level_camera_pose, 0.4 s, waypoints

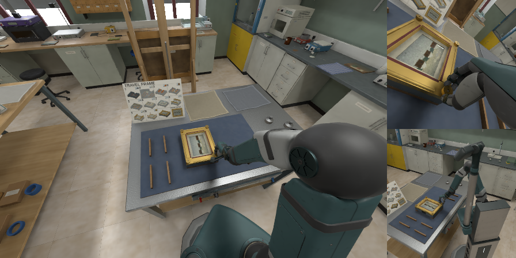R 141 683 359, -10 100 0, 1 0 100, 16, tips 14 28 124, 24 60 125, 6 60 124. Base. Head 36 51. Camera 776, 0 78 63, 100 0 0
R535671340490600500501500600016t500500500i500500500m500500500 B500500500 E500500

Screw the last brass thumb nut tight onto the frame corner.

R535671340491600500501500600030t500492500i500509500m500509500 E501500
